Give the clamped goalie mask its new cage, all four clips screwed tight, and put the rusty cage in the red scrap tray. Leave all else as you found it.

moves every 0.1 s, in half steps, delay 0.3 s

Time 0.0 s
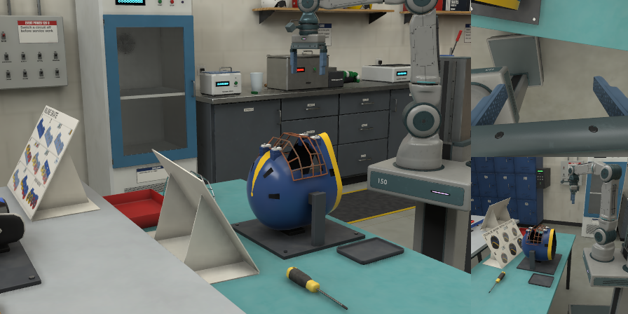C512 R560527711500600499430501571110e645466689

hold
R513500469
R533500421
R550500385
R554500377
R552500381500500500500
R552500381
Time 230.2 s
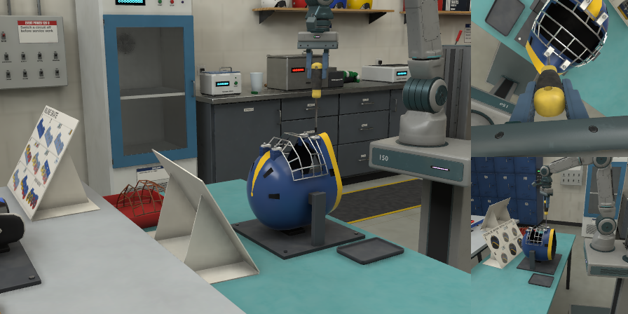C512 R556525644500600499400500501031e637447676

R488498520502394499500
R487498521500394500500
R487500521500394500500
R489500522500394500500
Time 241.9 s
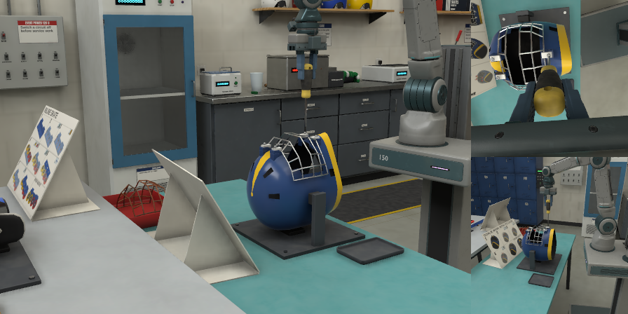C512 R551526653500600500574500567031e635447674

R497500500500384500500
R497500500500384500500
R498498501501384502500
R498500501501384502500
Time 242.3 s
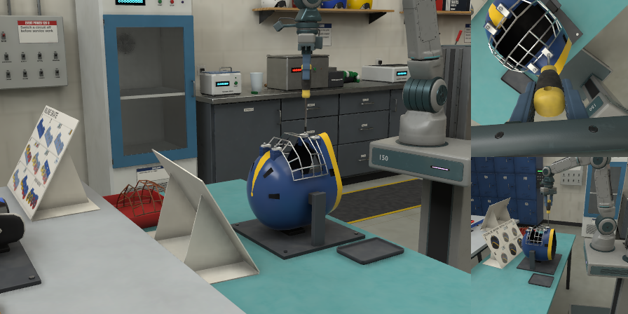C512 R551527653500600500498500600031e635447674

R499500498500382500500
R499500498502382499500
R499498498502384499500
R499498498500384500500
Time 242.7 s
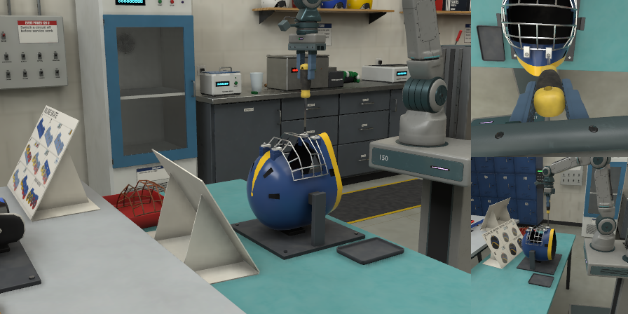C512 R551526653500600500423500564031e635447675

R499500498500384500500
R500500500500392500500
R502500499500430500500
hold
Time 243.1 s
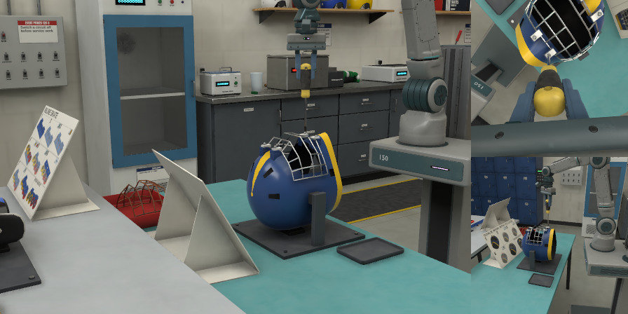C512 R550526653500600500401500484031e634447675

hold
R500500500500500500500
hold
R498500501
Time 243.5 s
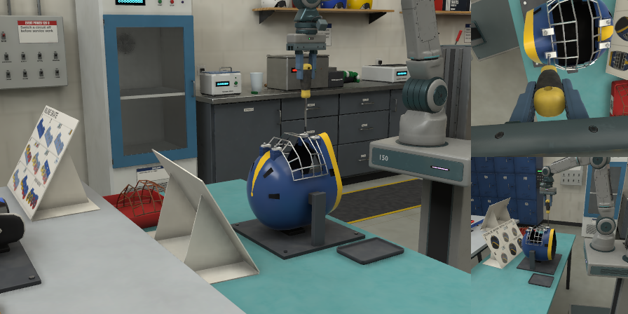C512 R550526653500600500411500454031e634447675

R497502500
R497510500
R500514500500508500500
R501512502500548500500
R501510502500590500500
R498510501500612500500
R500510500500616500500
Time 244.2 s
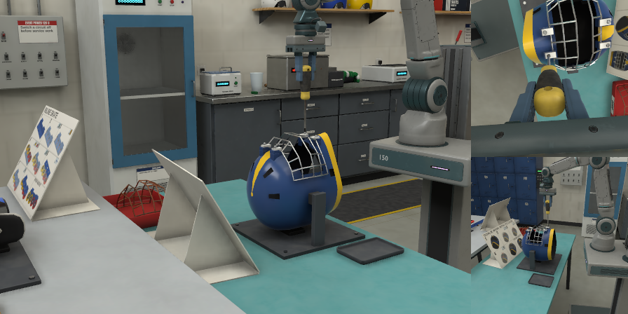C512 R550528653500600500409500460031e633447675

R500510500500618500500
R501510502500618500500
R500510500500618500500
R500510500500618500500
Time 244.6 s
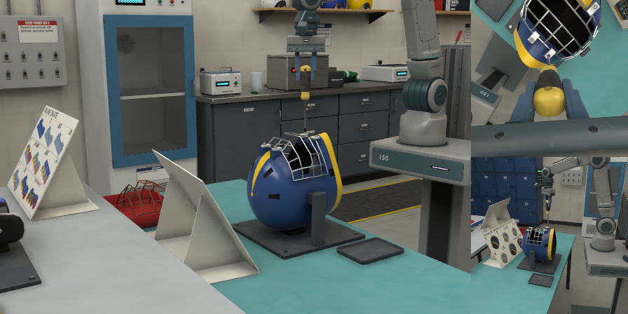C512 R550528653500600500407500537031e634447675

R500510500500618500500
R502510499500618500500
R502510499498618501500
R502510499498618501500
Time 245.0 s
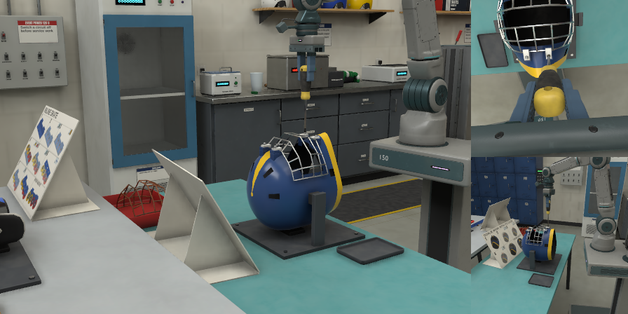C512 R551528653500600500478500598031e634447674

R502510499500618500500
R499510498500618500500
R499510498500618500500e500502487
R499510498500618500500
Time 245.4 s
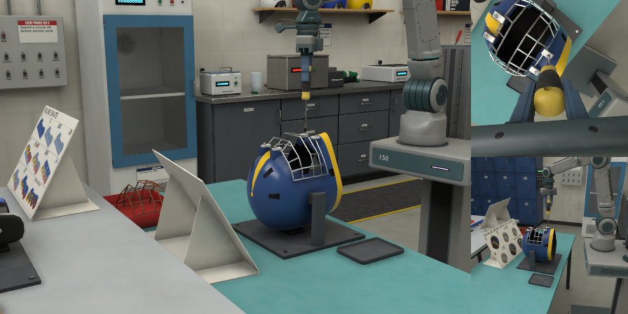C512 R551528653500600500560500580031e635447674

R500510497500618500500
R499512498500618500500
R499512498500618500500
R497512497500618500500
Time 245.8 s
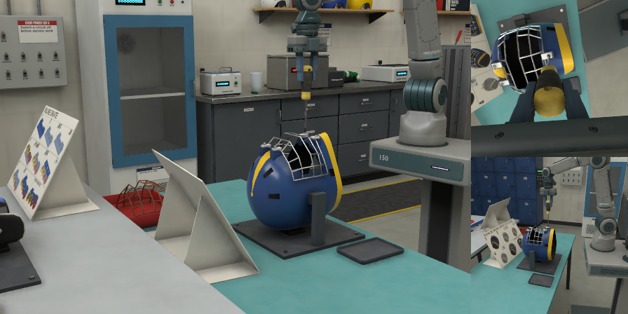C512 R551528653500600500600500508031e635448672

R497512497500618500500
R499510498500610500500
R499502498500570500500
R500494500500520500500
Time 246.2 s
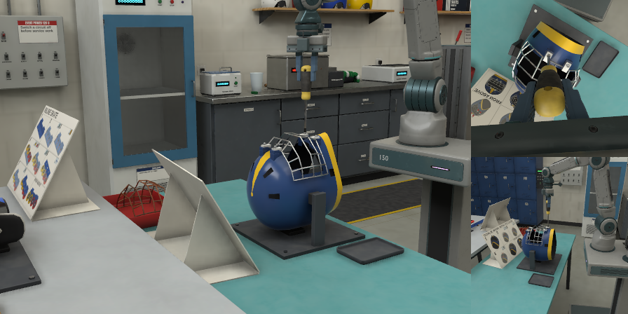C512 R551528653500600500571500429031e635448671

R500492500500458500500
R501494502500410500500
R501498502500388500500
R501500502500384500500
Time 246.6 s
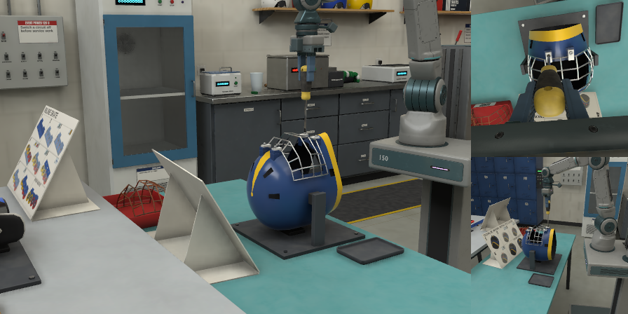C512 R551527652500600500558500418031e635448671

R501500502500384500500
R501500502500384500500
R501498502500384500500
R500498503500384500500
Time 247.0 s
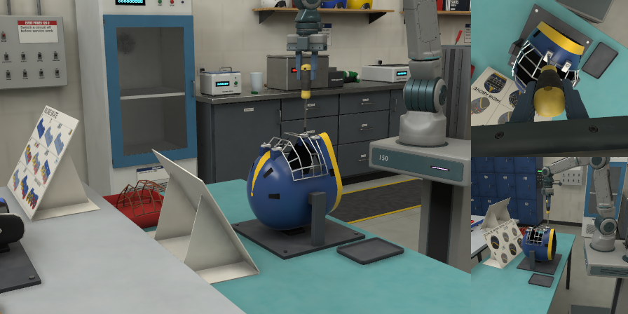C512 R551527653500600500598500478031e635447673

R500500503500384500500
R498500501500384500500
R498500501502384499500
R498500501502384499500
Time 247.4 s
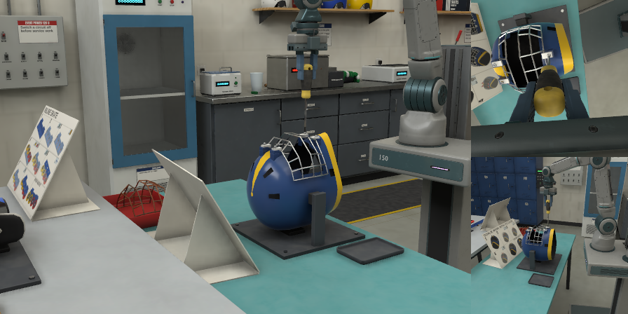C512 R551527653500600500574500567031e635447674

R498500501500384500500
R498498501500382500500
R498498501500382500500
R499500498500384500500
